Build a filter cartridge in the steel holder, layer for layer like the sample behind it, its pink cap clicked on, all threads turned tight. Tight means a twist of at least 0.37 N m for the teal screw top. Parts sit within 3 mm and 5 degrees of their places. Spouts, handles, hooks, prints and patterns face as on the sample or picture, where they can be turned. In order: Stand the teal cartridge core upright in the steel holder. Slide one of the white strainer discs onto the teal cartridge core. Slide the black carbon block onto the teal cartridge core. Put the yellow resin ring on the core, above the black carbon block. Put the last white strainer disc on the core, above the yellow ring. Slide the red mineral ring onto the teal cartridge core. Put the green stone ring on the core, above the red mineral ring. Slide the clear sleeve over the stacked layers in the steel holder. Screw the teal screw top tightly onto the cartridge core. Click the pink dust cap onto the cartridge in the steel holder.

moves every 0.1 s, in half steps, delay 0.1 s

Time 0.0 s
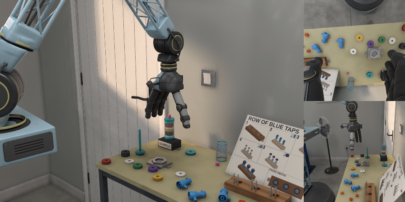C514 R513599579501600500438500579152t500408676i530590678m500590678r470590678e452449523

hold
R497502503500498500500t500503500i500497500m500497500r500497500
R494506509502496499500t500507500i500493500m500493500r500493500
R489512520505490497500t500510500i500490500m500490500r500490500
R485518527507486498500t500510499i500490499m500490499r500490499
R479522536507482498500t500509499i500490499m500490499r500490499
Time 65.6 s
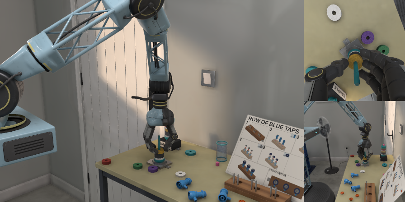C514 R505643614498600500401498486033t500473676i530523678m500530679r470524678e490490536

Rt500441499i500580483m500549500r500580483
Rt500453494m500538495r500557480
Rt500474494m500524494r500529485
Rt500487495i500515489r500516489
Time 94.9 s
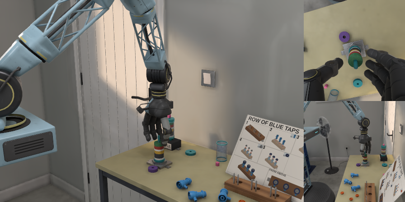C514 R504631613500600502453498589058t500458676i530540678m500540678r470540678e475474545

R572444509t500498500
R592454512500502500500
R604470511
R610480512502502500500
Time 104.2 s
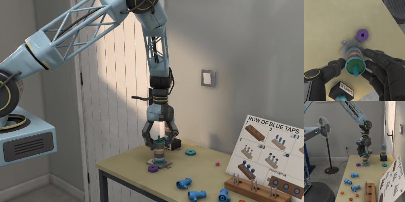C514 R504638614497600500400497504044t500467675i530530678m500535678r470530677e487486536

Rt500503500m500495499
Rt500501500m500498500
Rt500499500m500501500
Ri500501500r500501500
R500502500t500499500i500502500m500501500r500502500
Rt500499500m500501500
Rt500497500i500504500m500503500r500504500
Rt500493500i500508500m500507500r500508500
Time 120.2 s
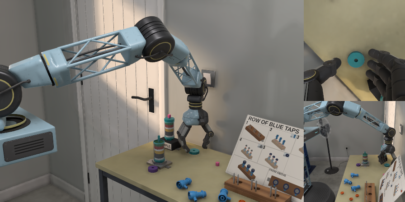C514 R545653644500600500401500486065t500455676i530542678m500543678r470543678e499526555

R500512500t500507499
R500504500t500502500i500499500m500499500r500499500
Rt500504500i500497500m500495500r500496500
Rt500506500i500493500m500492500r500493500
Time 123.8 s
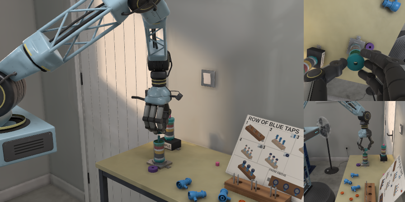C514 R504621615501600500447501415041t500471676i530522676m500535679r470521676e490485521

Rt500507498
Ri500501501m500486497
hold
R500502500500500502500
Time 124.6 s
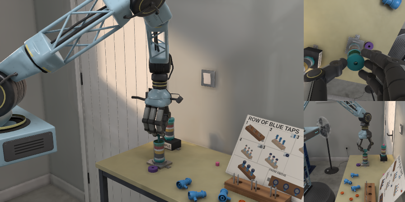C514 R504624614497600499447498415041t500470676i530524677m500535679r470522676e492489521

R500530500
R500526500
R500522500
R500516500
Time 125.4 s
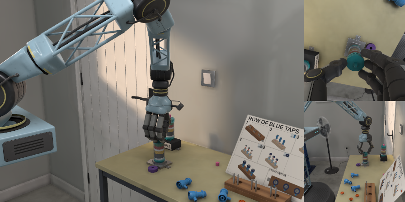C514 R504630615497600499447498415041t500470676i530524677m500534679r470522676e494492523

R500506498498562500500
R501506496496584499500m500485497
R500506498496598499500t500510498m500485497r500499500e476472531
R499506498496600499500t500511497i500499500
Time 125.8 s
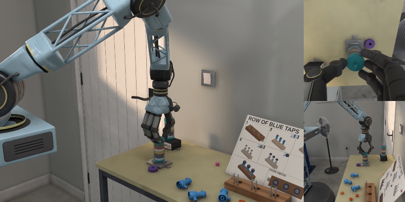C514 R504630614497600499415497448041t500470676i530523676m500535678r470522676e489486529

R499506496496602499500m500484497
R499506496496604499500t500510497m500485497
R499506498496604499500t500509498m500486497
R499506498496606499500
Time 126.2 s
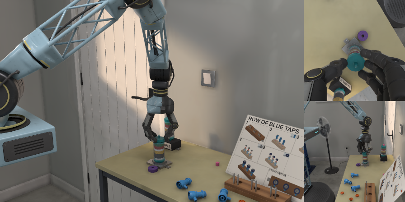C514 R505630614497600499401498515041t500471676i530522676m500535678r470521676e483480536

R497506497496608499500
R497506497496610499500
R497506497496610499500
R499506498496612499500
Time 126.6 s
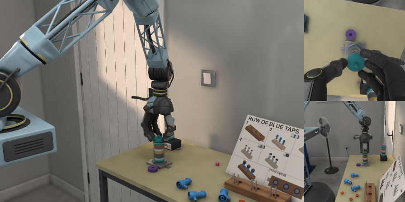C514 R504630613497600499430499571041t500471676i530522676m500535678r470521676e478476542

R496506499494614499500e467486543
R496506499494614499500
R498506500494614499500
R498506500496614499500t500508498i500501500
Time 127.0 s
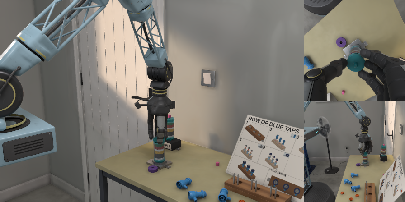C514 R504630613497600499500501600041t500471676i530522676m500535678r470521676e470472550

R498506501496616499500
R498506500494618499500
R498506501494620499500
R498506501494620499500m500485497
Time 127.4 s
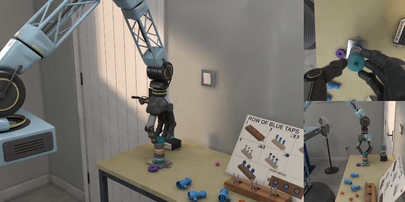C514 R503630614497600500571503571041t500471676i530523676m500535678r470521676e463469559

R498506500494618499500
R500506500494618499500
R500506502494620499500
R500506502494620499500
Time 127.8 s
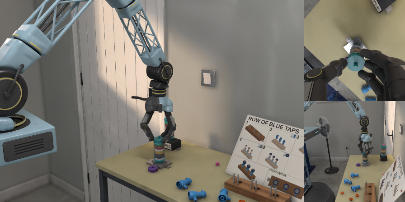C514 R503630614497600499600503497041t500470676i530523676m500535678r470521676e454469569

R500506502494618499500
R502506500495618497500t500510498i500499500m500484497
R502506500495620497500
R502506499495618497500
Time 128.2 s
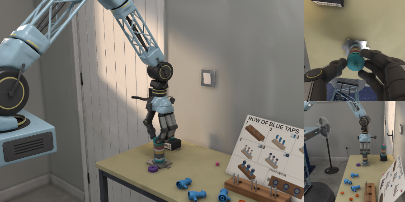C514 R503630615497600499559501419041t500470676i530522676m500535678r470521676e444471581

R502506499494616499500
R502506499494614499500t500509498i500501500m500486497
R501506496495614497500e465520543
R501506496495612497500t500508498r500501500
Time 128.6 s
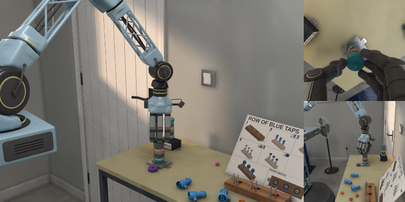C514 R504630615497600499493499400041t500470676i530522676m500534679r470521676e438473587

R501504496494610499500
R501506496496606499500
R499504496496592499500t500509498m500485496
R499504496496570499500r500499500
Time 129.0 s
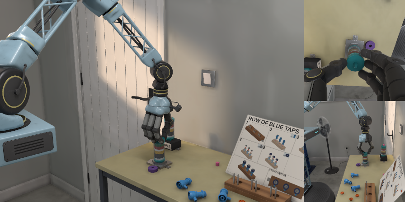C514 R505630615497600500427498432041t500470676i530523676m500534679r470522676e431477595

R499504498496540501500t500510497i500499500
R498504500498516501500
hold
hold
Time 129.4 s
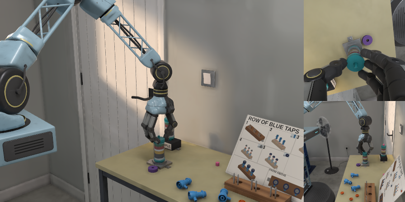C514 R505630614497600499409497459041t500470676i530522676m500535678r470521676e428479599

Rt500507499m500489498
R498504500500498500500t500502500m500497500
Rt500499500i500501500m500501500
Rr500501500
R498504500500498502500t500499500i500502500r500502500
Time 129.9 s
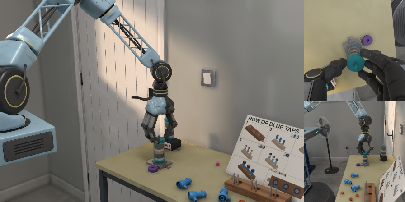C514 R505630614497600499409497459044t500469676i530522676m500536679r470521676e428479599

R498502500500496502500t500499500i500502500m500501500
R500498500500482500500t500497500i500504500m500503500r500504500
R500498500502466500500t500492500i500510501m500507500r500511501
R500498500504436501500t500489499i500514501m500509499r500515501
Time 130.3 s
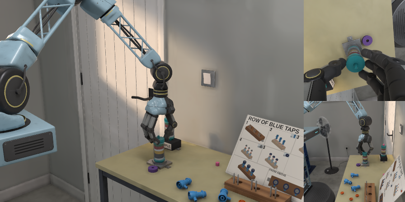C514 R504631614497600499411497454046t500468676i530525676m500537679r470523676e428479598

R500498500503410503500t500488499i500516501m500510499r500516501
R498498501503394503500t500491500i500512501m500508500r500513501
R498500501504392501500m500504500
R496500501506390501500i500504500m500501500
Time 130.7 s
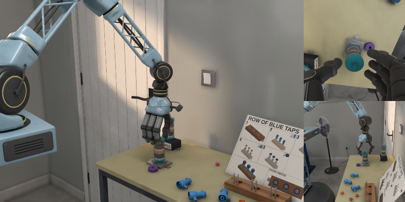C514 R504631614497600499449497414068t500456675i530541678m500548678r470540678e434476592

R496500499505388503500i500502500m500498500
R498498500503388503500m500497500
R498500500504388501500m500497500
R496500499506388501500m500497500
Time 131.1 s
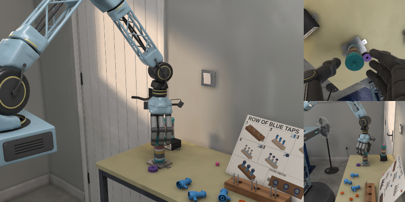C514 R504630615497600498533499405070t500454676i530544678m500547678r470544678e443471582

R496500499505386503500
R500498498503386503500
R499500498503388503500
R499500498505388503500
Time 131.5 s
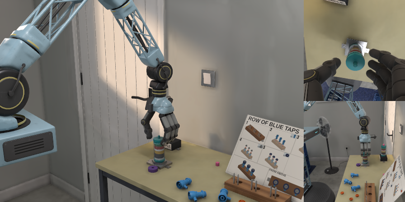C514 R503631614497600499586502448068t500454676i530544678m500545678r470544678e448470576

R501500496505388503500
R501498496505388503500
R500498498504388501500
R500500498504386501500e543504449
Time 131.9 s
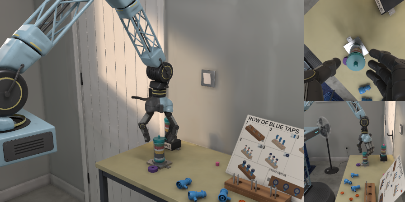C514 R503631614497600499597503524068t500454676i530544678m500545678r470544678e456469567

R502500499505386503500
R503500497505388503500
R505500497503388503500
R500500500504388501500
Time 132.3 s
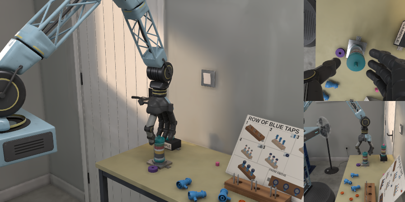C514 R503630613497600499543502590068t500454676i530544678m500545678r470544678e467471554

R504500501503388503500
R504500499505390503500
R504500499503392503500
R502500500504392501500
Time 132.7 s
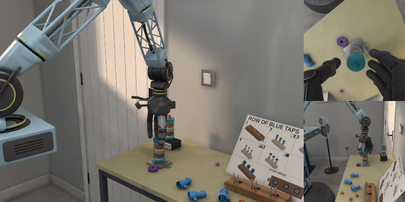C514 R504630613497600499476501597068t500454676i530544678m500545678r470544678e473473548

R501500502504392501500
R501500502506392501500
R501500502505392503500
R500500502504394501500
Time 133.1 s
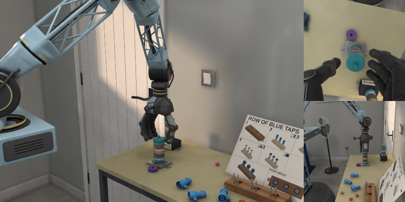C514 R505630614497600499411498546068t500454676i530544678m500545678r470544678e482479537

R500500502504396501500
R499500504504398501500e537534459
R501500502504398501500
R500502502504398501500
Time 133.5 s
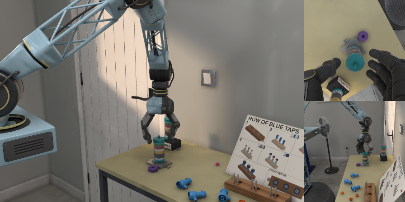C514 R504630614497600499401497484068t500454676i530544678m500545678r470544678e487483531

R497500503504398501500
R498500501504402501500t500501500i500499500m500499500r500499500
R500500500502412500500i500500501r500499500
R500500502502426500500t500505500i500498500m500497500r500497500e521532474
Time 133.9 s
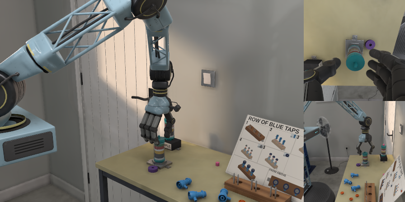C514 R504630614497600499435498424068t500454676i530544678m500545678r470544678e493490525

R498500501501454502500t500501500i500499500m500499500r500499500
Rt500501500m500499500r500499500
R500500500500496500500t500508498i500495499m500495499r500496499
Rt500502500i500497500m500497500r500498500
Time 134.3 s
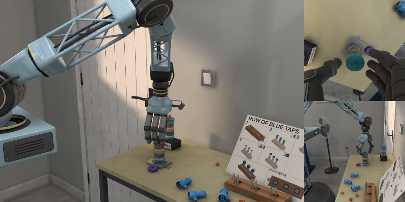C514 R504631614497600499466498406064t500456676i530543678m500543678r470542678e496495521

Rt500504500i500495500m500495500r500495500
Rt500505500i500493500m500493500r500493500
Rt500509500i500490500m500490500r500490500
Rt500511500i500489500m500489500r500489500
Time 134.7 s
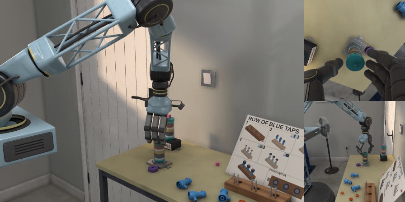C514 R504631615497600499467498406051t500462676i530536678m500536678r470536678e496495521

Rt500504500i500499500m500499500r500499500
Rt500513496i500497498m500494498r500497498
Rt500523491i500492497m500487496r500492497
Rt500526490i500489497m500483495r500489497
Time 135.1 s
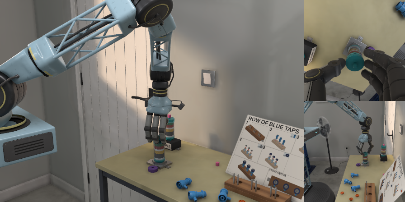C514 R504631615497600499466498406044t500467676i530531678m500535679r470530678e496495521

R500498500t500526490i500487497m500475493r500487497
Rt500523492i500490498m500470492r500489498
Rt500521493i500494499m500468492r500492498
Rt500519493i500498500m500471493r500494499
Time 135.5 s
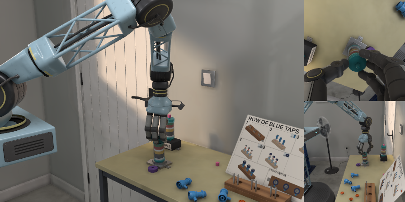C514 R504631615497600499466498406041t500475673i530518674m500539679r470520675e496495521

Rt500514496i500503502m500478496r500498500
R500500500500506500500t500509498i500506502m500482497r500502501
R501500502500522500500t500506499i500506502m500483497r500503501
R503502505500542500500t500505499i500505501r500503501
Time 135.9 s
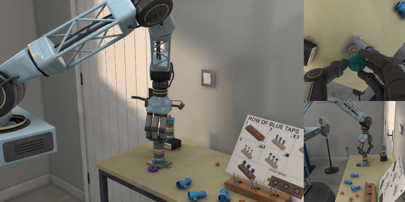C514 R504631615497600499464498407042t500473675i530520676m500539679r470520676e495494522

R501502502498568500500t500505499m500481496r500504501
R502502499496588499500m500480495
R500502498497598497500t500507498r500501500
R503502497497600497500t500510497i500499500m500482496r500498500
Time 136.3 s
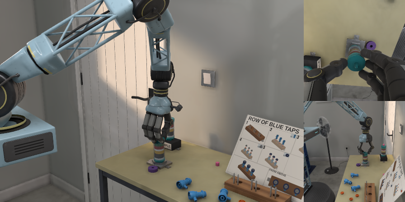C514 R505631615496600499430497429042t500471676i530523676m500536679r470523677e493491526

R501502496496600499500t500512496i500498499m500482496e474470531
R501502496496602499500r500497499
R499502496496604499500t500513496i500498500m500481496
R499502498496604499500m500479495r500497499
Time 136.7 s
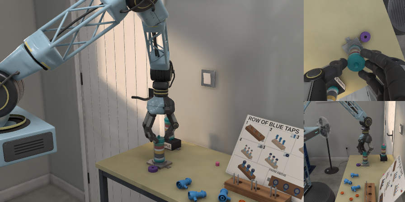C514 R505631614497600499400497491042t500471675i530522676m500536679r470522676e487484532

R499502498496604499500
R499502496496604499500
R497502495496606499500t500512497m500481496r500499500
R497502497494608499500
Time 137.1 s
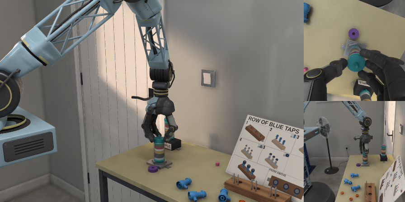C514 R505631614497600499419498559042t500471675i530521676m500536679r470521676e480478540

R497502497494610499500t500511497r500500501e465480543
R494502499494610499500m500482496
R495502497494612499500t500510497i500501500m500483497
R496502499494614499500m500484497
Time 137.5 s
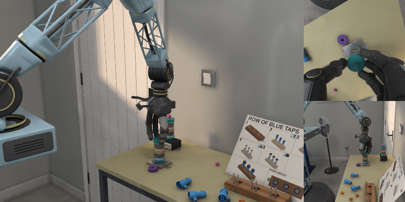C514 R504631613497600499482500598042t500471675i530521676m500536679r470521677e473473548

R496502501494614499500t500509497m500485497r500500499
R496502501494614499500i500501500m500484497
R496502501494612499500t500509498m500483497r500501500
R496504501494612499500t500510497m500481496
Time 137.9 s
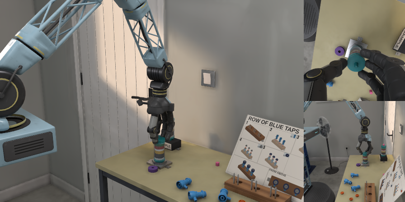C514 R503630613497600500565502576042t500470676i530522676m500536679r470521676e462469559

R495504503494614499500t500512497i500499500r500499500
R497502503494614499500
R497502503494614499500
R497502503494612499500t500511497m500484497
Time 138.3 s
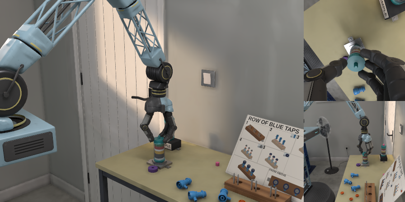C514 R503630614498600500600502508042t500470676i530521676m500536678r470521677e454469569

R499504504496612501500
R501504504496614499500t500510497i500501500m500485497r500501500e469510542
R501504502496614499500
R500502502494614499500t500509497
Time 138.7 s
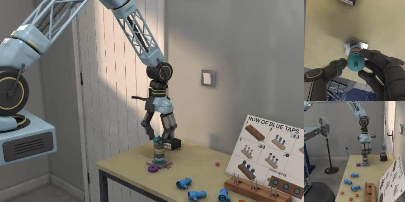C514 R503631615497600499582502442042t500470676i530521676m500536678r470521676e448470576

R501502502496612499500m500483496
R503504503496612499500
R504502499496612499500t500511497r500499500
R502502499494612499500i500499500m500482496
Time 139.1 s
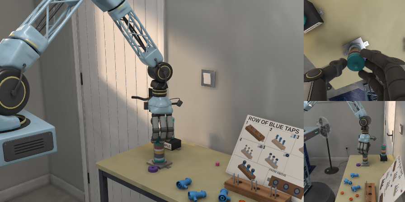C514 R504631615497600499517500401042t500470676i530522676m500536678r470522677e441472584

R502502499494610499500t500512497
R502502499494608499500
R503502497497606497500
R501502496497592497500t500511497
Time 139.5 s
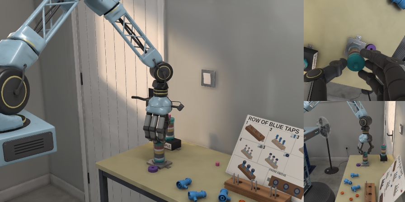C514 R505631615497600499444497417042t500470676i530521676m500536679r470521677e433476593

R501502496496574499500
R500502498498544501500t500510497i500501500m500483496
R500502500498518500500
Rt500509497
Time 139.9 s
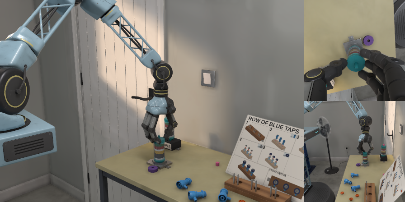C514 R505631615497600499409497458042t500470676i530522676m500536679r470522677e428480599

Rt500510497m500482496
hold
Rt500505499m500490498
Rt500501500m500499500
Rt500499500m500501500r500501500
R500502500500498502500i500501500
Rt500499500i500502500m500501500r500502500
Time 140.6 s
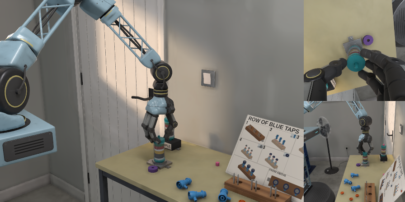C514 R505631615497600499409497458044t500469676i530522676m500537679r470522677e427480599

R500500500500498500500t500499500i500502500r500502500
R500500500502490500500t500495500i500505500m500504500r500505500
R498498500502476500500t500490500i500512501m500507499r500513501
R500498500502454500500t500488500i500515501m500509499r500516501
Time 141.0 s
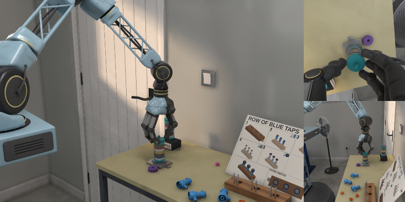C514 R505631615497600499411497455048t500467676i530525676m500539679r470524677e428480599

R498498501502426500500t500488500i500516501m500510499r500517501
R497500503504404501500t500492500i500511501m500506500
R498500501503392503500m500502500
R498500501503390503500m500499500
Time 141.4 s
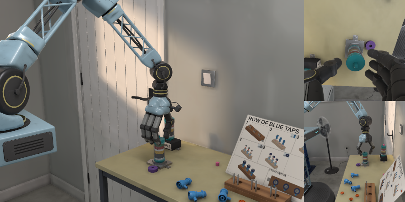C514 R504631615497600499440497420071t500455676i530542678m500549678r470542678e432477594

R496498501505390503500m500498500
R496500501505390503500i500501500m500497500
R496498499505388503500m500497500
R494498499506384501500m500497500
